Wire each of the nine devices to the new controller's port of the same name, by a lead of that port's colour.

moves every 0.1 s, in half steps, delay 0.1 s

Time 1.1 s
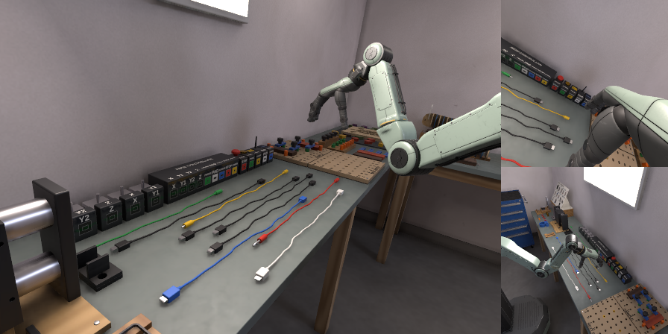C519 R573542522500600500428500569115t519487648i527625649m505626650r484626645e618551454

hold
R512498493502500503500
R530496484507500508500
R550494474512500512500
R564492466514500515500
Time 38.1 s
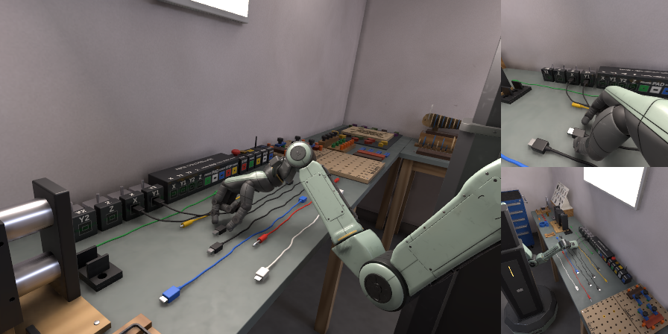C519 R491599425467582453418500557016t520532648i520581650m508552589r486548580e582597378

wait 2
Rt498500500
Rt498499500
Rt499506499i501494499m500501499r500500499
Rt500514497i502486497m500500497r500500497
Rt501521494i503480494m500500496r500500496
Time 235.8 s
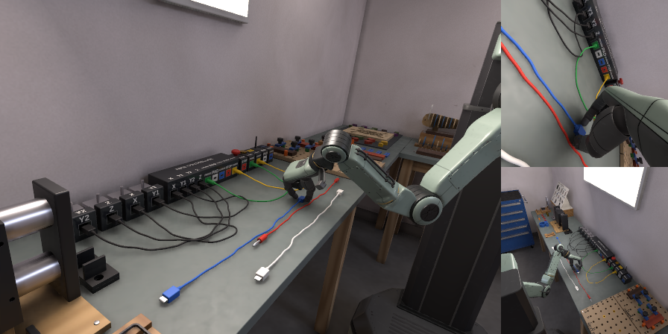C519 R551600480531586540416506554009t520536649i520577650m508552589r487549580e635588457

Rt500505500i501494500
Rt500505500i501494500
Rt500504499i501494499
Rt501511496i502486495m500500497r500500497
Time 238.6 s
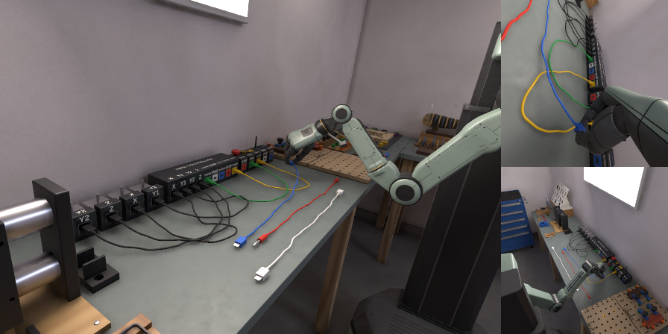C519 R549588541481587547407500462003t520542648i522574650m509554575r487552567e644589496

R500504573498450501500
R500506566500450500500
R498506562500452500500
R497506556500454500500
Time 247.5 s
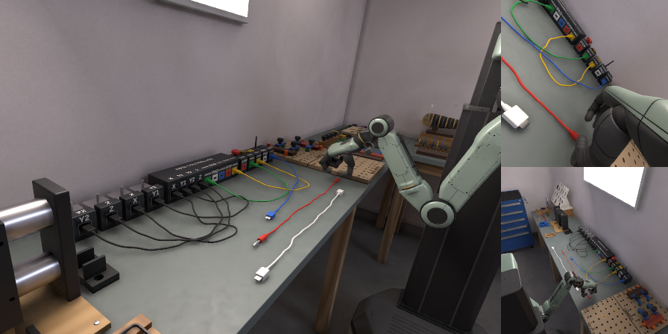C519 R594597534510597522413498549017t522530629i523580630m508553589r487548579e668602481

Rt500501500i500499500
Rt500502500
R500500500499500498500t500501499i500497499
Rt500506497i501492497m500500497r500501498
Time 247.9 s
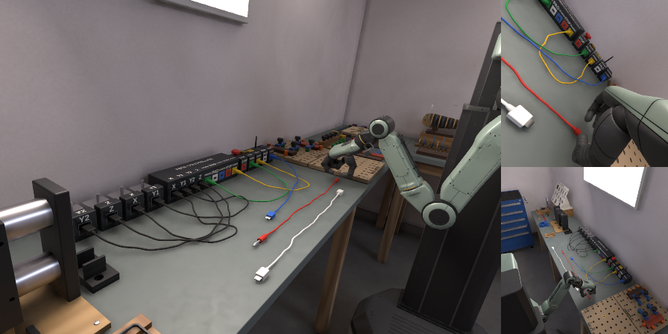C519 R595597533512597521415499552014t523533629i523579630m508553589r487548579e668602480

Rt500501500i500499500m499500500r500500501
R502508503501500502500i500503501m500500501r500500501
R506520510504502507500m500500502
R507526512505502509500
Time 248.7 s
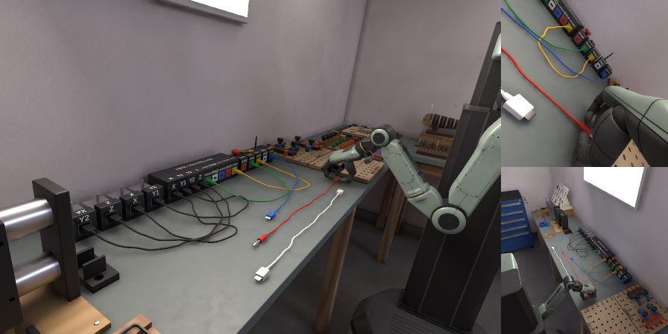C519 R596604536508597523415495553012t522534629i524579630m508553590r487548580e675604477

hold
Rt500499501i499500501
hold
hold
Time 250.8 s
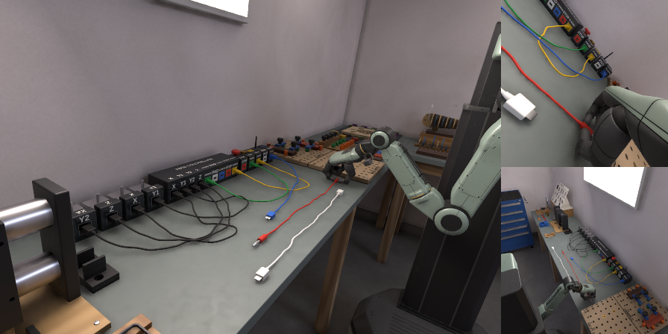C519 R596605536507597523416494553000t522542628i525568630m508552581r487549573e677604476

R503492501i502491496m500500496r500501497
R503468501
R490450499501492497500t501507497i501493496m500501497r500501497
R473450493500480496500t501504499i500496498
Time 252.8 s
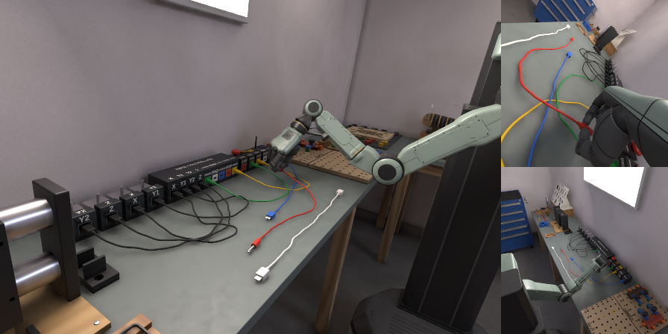C519 R532594521482597516435501424000t522542628i525568631m508554576r487552567e628575501

R448514487499464503500
R456520489499470503500
R469528491499480503500
R482536494501488502500
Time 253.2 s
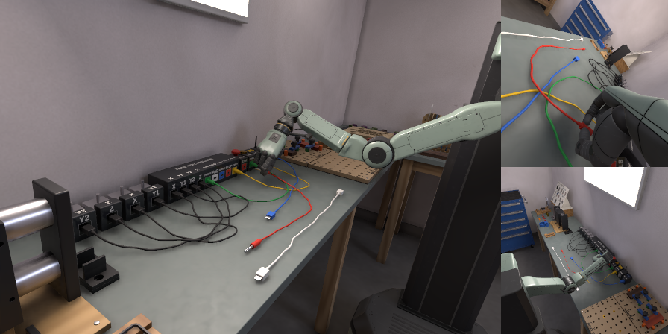C519 R521598518479597510457500410000t522542628i525568631m508554576r487552567e617562504

R493542497
R497532499
R500516500t501506498i501492496
Ri501493497
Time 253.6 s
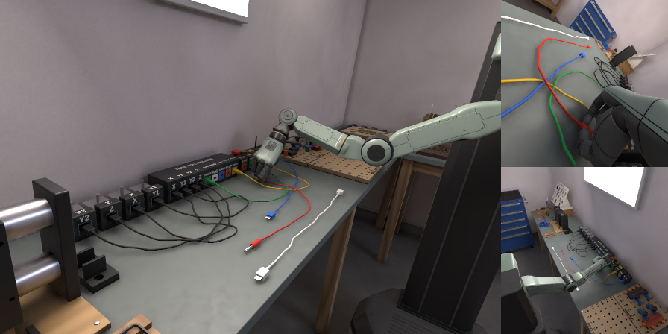C519 R519605517478597510460500408000t522542628i525568631m508554576r487552567e616560504

Rt501507497i501492496
Rt502508497i502491496
Rt501508497i501492496m500500501r500499501
Rt501503499i501498498m500499505r500498505
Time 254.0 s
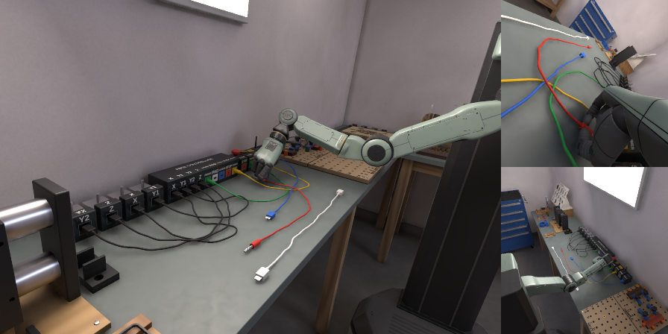C519 R519605517477597510460500408000t522542628i525568631m508554576r487552567e616560504

R502502499t500497500i499505499m500501509r500497509
R502500499t500495501i499507500m500499511r500500509
R503492498t501495501i499507501m500499509r500499507
R507474496r500499504
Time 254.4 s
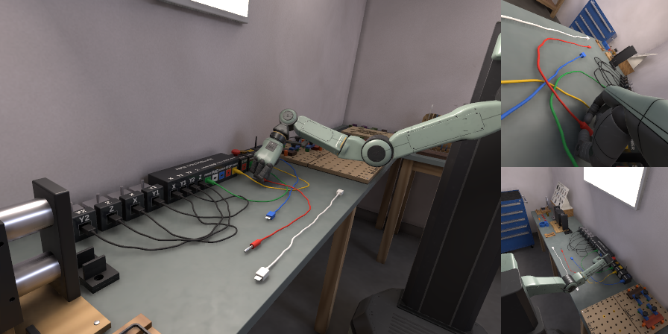C519 R519605517478597510460500408006t522538629i524574630m508553587r487550577e616561504

R510458494t500499500
R510446494
R507446496499500498500i500499500
R501456497
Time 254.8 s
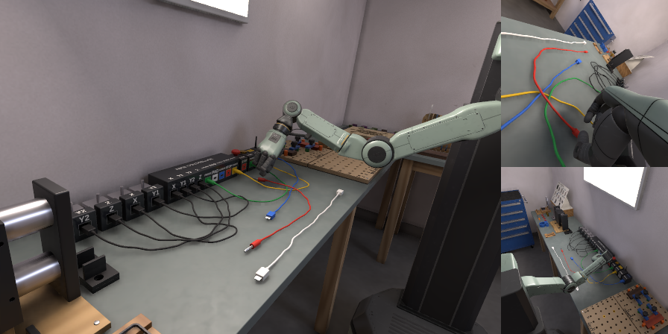C519 R521595516477597510460500408009t522536629i523577631m508552590r487548579e616561504

R500470500
R500486500
hold
hold
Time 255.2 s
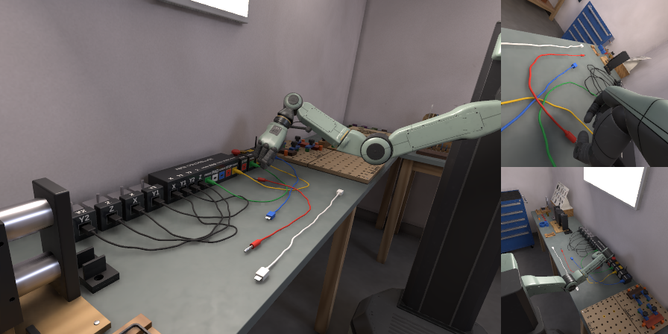C519 R521590516478597510460500408008t522536629i524576631m508552590r487548579e615559504

B502500500
B508500500
B516500500
B526500500
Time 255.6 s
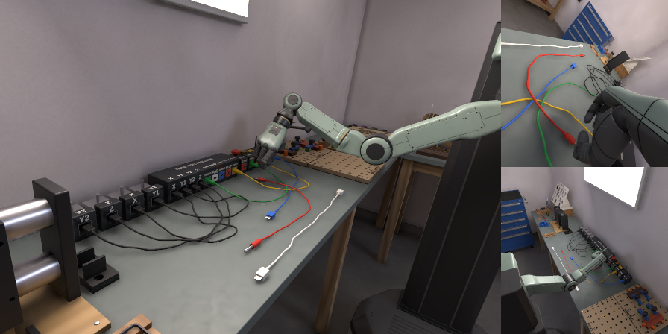C519 R520589514478597509460500409008t522536629i524576631m508552590r487548579e614559503

B535500499
B542500499
B547500499
B552500499
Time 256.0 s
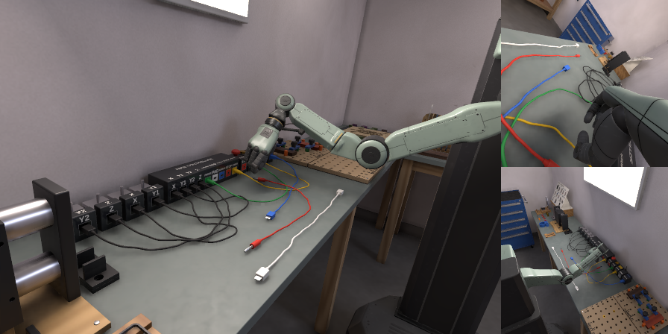C519 R511590501478597510460500409008t522536629i524576631m508552590r487548579e606559491

B557500498
B559500498
B559500499
B559500499
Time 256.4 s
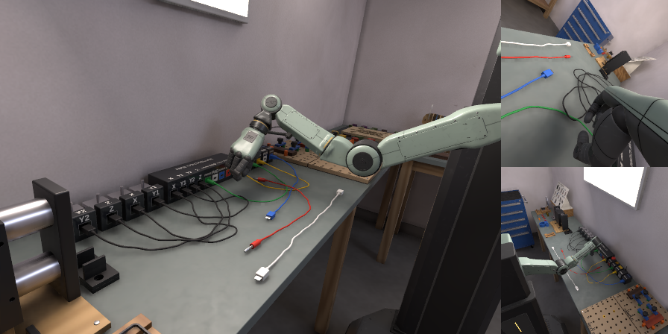C519 R497590480478597510459500409008t522536629i524576631m508552590r487548579e593559471

B557500499
B553500499
B548500499
B541500499
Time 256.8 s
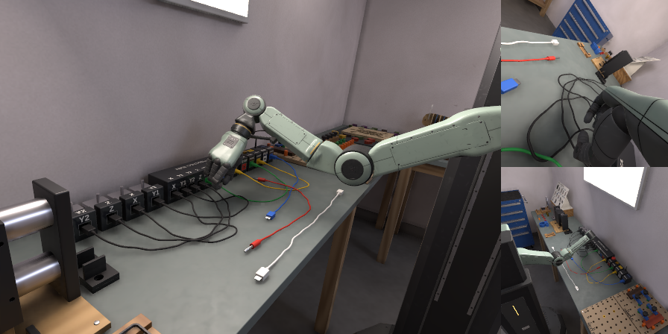C519 R483590460478597510459500409008t522536629i524576631m508552590r487548579e579559450

B534500499
B526500499
B518500500
B508500500
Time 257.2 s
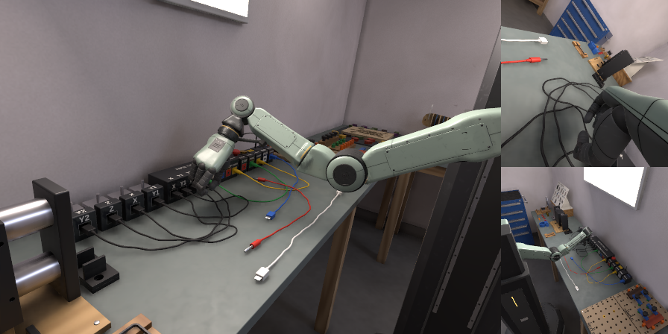C519 R476590449478597510459500409008t522536629i524576631m508552590r487548579e570559437

hold
hold
hold
hold
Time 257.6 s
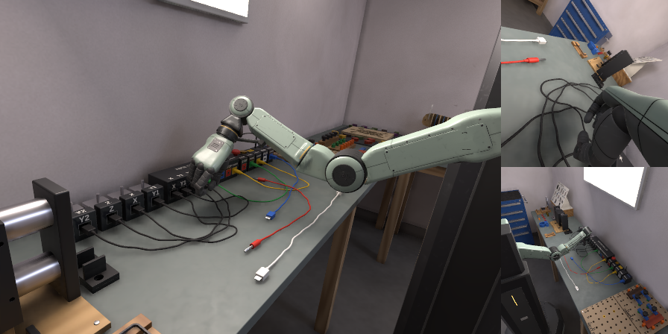C519 R475590449478597510459500409008t522536629i524576631m508552590r487548579e569559436

hold
hold
hold
hold
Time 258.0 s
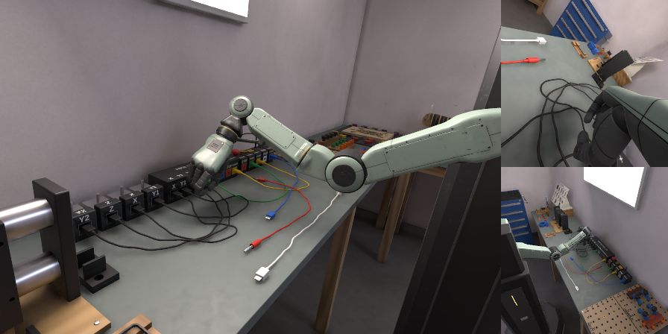C519 R475590448478597510459500409008t522536629i524576631m508552590r487548579e569559436

R509500511497516502500
R520502525493536504500
R529504541490550506500
R535504546486560508500
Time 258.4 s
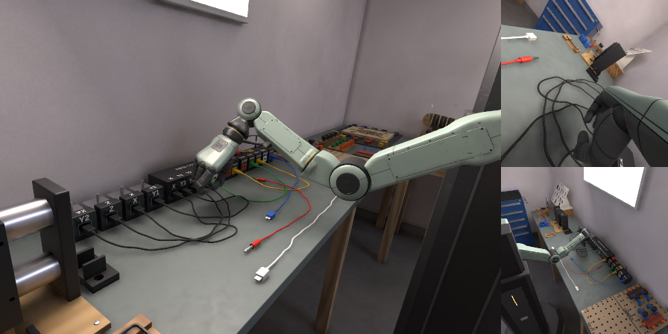C519 R478590452478597511443496418008t522536629i524576631m508552590r487548579e573564436

R535504546485564509500
R536504548486566508500
R536504548486566508500
R536504548486564508500
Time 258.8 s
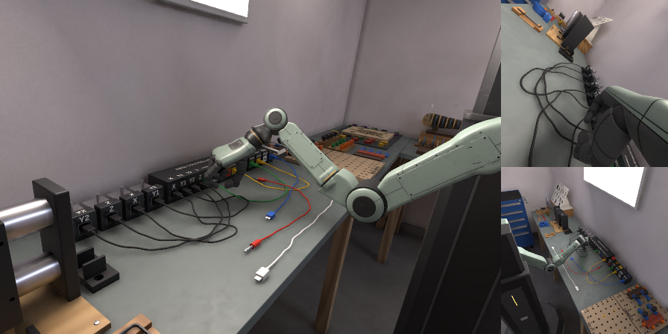C519 R486591463477597511411484457008t522536629i524576631m508552590r487548579e586578434

R536504548488564507500
R535504546488564507500
R536502544488564507500
R537502545488566507500
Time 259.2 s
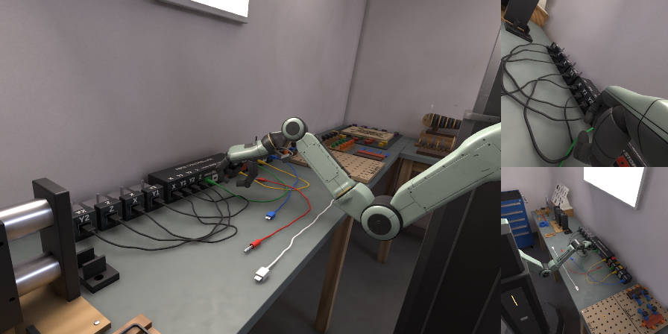C519 R494592474477596512403476506008t522536629i524576631m508552590r487548579e597587430

R535502546488566507500
R534502545488566507500
R534502545488564507500
R534502545487564506500
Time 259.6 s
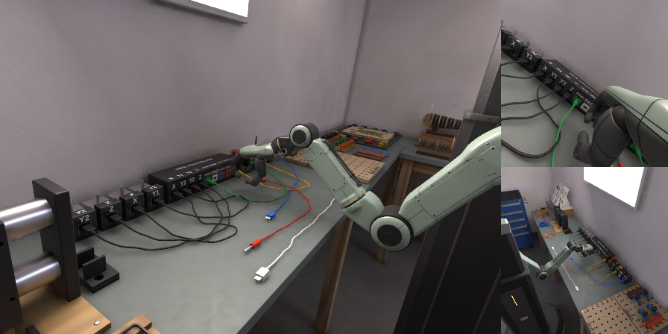C519 R502592484476596513421473554008t522536629i524576631m508552590r487548579e602592425

R534500545487566506500
R534500545488566507500
R534504545487566506500
R534506545487566506500
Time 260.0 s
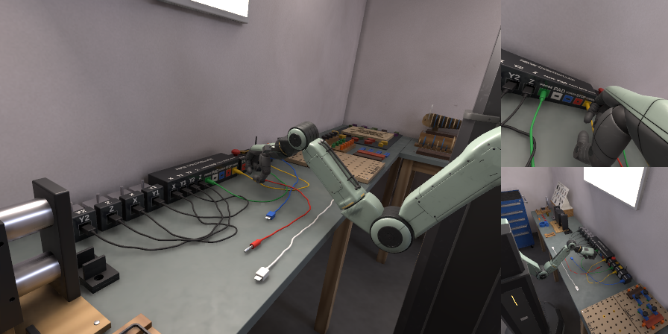C519 R511592494477596514459477588008t522536629i524576631m508552590r487548579e602592424

R534508545487566506500
R534508545487566506500
R534512545485566507500
R531514544485564507500
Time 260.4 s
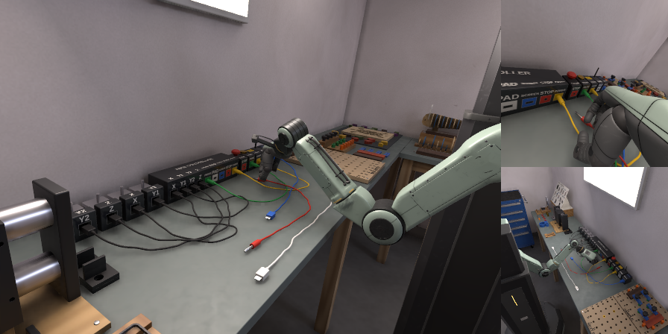C519 R518594504478596515508486599008t522536629i524576631m508552590r487548579e597589426

R531514544486564504500
R533514543486562504500
R526512536489552505500
R519508524492538502500
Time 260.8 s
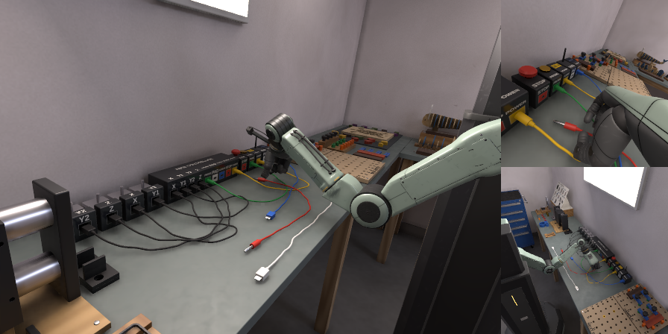C519 R526597514480597514553499585008t522536629i524576631m508552590r487548579e590581433

R512504512496520500500
hold
hold
hold
R494502501499494498500t500503500i500496500
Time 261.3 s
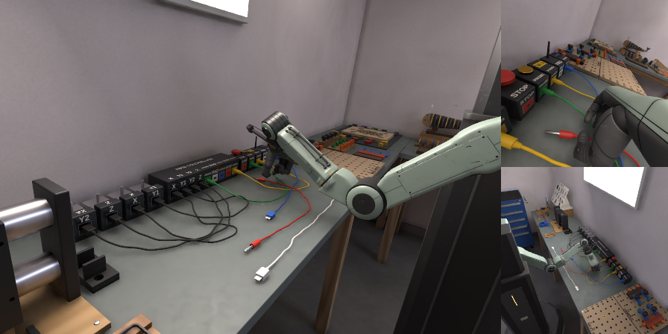C519 R528598516481597514564501577008t522536629i524576631m508552590r487548579e587578437

R488506503497486495500t500504500i501495500
R483508503498478492500t500504500
R480510503498474489500
R480512503497474490500t500499500
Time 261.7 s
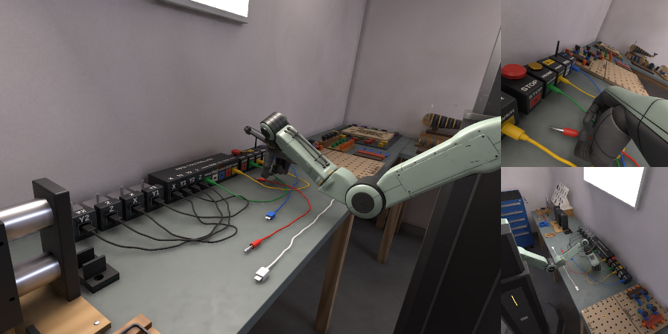C519 R526599516483598511556500583003t522540629i524571631m508552590r487548579e587577437

R482512504497474490500t500501498i500496498m500500499r500500499
R488514503499482494500t500499500i499500500m500501500r500500501
R491516501499490498500t500501500i500501500r500500501
R496520500m500500501
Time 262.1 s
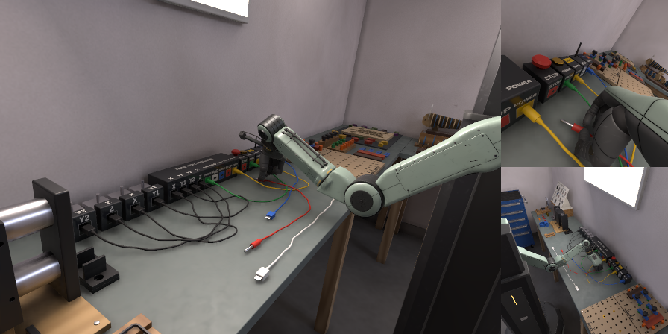C519 R522602517489599506541499591001t522541628i524569630m508552589r487548579e586576438

R500522500500498500500
R502516499t500501500
hold
hold
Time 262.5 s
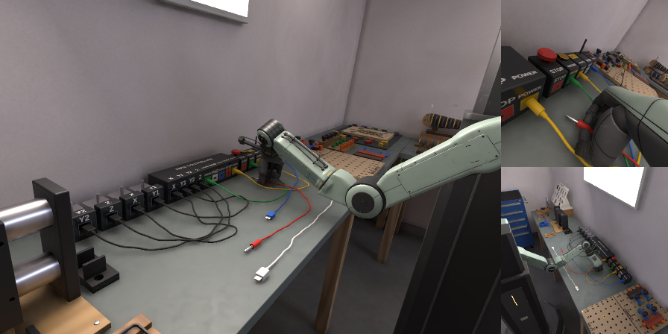C519 R521606517489599506538499592001t522541628i524571630m508552590r487548580e587577437

Rt500502500i500498500m500500499r500500499
Rt501506498i501494498m500500496r500500497
Rt501509496i501491496r500500496
Rt501510496i502491496m500500496r500500496
Rm500500496r500500496
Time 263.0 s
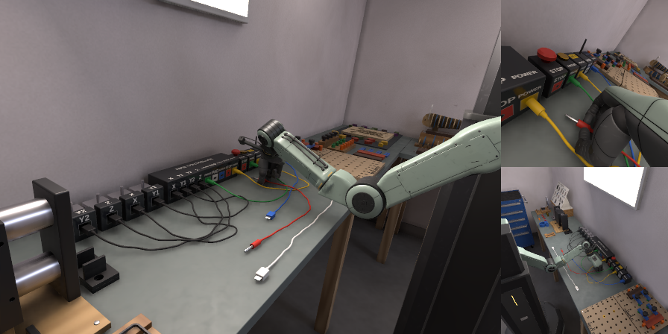C519 R521606517489599506538499592000t523543628i524570630m508553586r487548577e587577437

Rm500500496r500500497
Ri501491496m500500496r500500497
Rm500500496r500501497
hold
